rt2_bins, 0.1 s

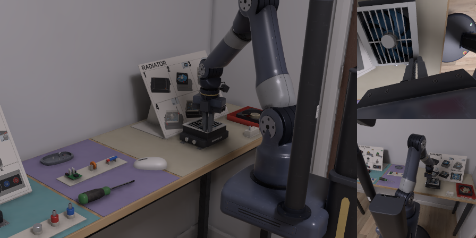R 413 -150 77, 0 0 -100, -99 -15 0, 8. Base. Camera -453 1210 692, 56 -76 -34, -80 -60 3

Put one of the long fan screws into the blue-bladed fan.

0 128 128 128 128 128 83 255 128 128 128
